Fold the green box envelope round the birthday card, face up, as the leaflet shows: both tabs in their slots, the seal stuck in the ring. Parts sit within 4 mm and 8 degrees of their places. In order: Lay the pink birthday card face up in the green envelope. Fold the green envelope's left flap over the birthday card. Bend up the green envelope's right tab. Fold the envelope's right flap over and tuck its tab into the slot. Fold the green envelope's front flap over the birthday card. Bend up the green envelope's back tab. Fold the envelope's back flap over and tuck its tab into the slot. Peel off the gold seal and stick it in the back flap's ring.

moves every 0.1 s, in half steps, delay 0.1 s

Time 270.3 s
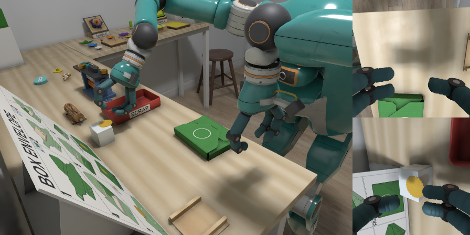C532 R441588404451577458558564550026t500478630i512521631m488521631e471526502 L531582356500600500419500441040t500529630i512472631m488472631e595529317

R481544487
R476528483t500505500i500496500m500496500
R487514488i500495500m500495500
R500502500t500505500i500491500m500495500
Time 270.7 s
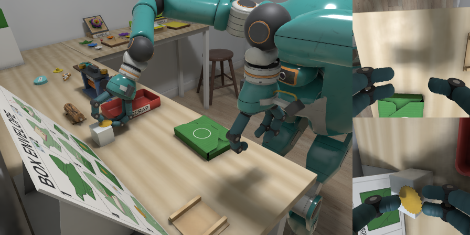C532 R437596401452577458558564551022t500480630i512520631m488519631e469530498 L531582356500600500419500441040t500529630i512472631m488472631e595529317

R505498505t500503500i500495500m500495500
R505498505t500502500i500495500m500495500
R505500505t500503500i500497500m500495500
R503502504t500503500
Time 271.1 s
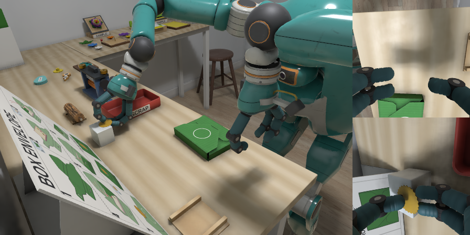C532 R438596402452577458558564551012t500484630i512513631m488513631e469530498 L531582356500600500419500441040t500529630i512472631m488472631e595529317

Rt500501500i500499500m500499500
Rt500501499i500498499m500498499
Rt500503500i500497500m500497500
Rt500505500i500495500m500495500
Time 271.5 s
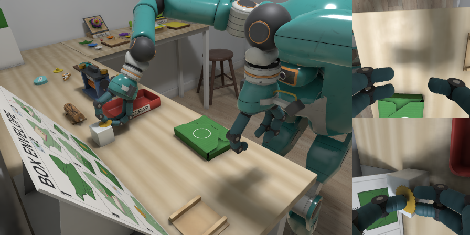C532 R439596403452577458558564551006t500487629i512510630m488510630e469530498 L531582356500600500419500441040t500529630i512472631m488472631e595529317

hold
Rt500499500i500495500m500495500
Rt500501498i500500499m500500499
Rt500502498i500500499m500500499
